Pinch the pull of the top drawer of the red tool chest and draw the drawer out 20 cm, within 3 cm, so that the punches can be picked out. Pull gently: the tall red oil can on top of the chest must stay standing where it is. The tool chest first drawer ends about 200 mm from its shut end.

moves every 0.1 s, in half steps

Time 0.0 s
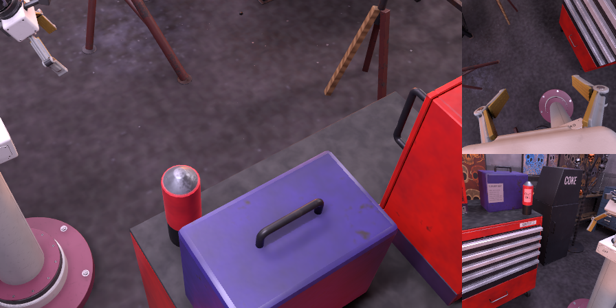C555 R398768517539591517533503406144

hold
R513500501502502501500
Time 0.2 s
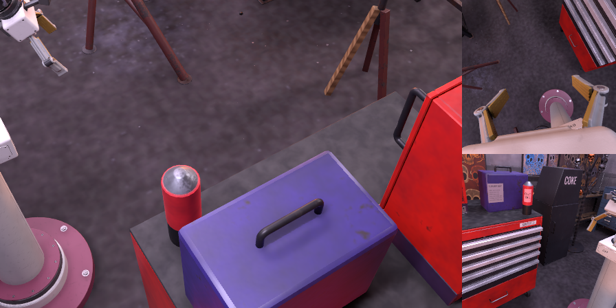C555 R398768517539591517533503406144

R533498502504508500500
R564498504507516499500
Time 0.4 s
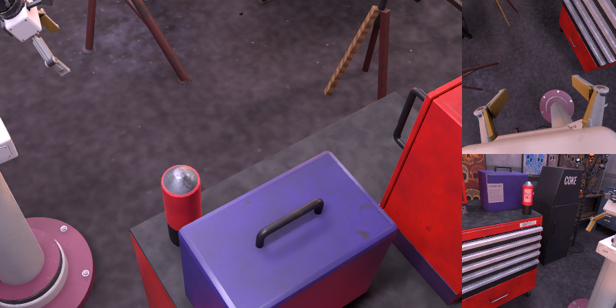C555 R400768517539591517531504405144

R592500503511522497500
R618506502516528495500
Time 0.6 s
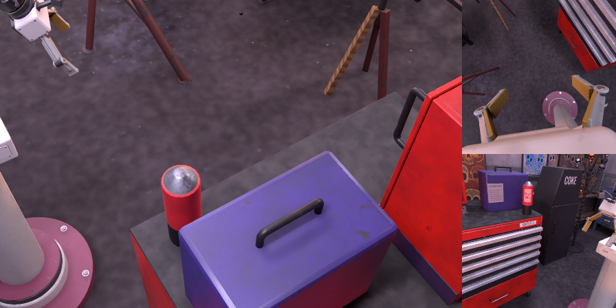C555 R407768518540590517526507404144

R633514499520534493500
R644522493525538489500
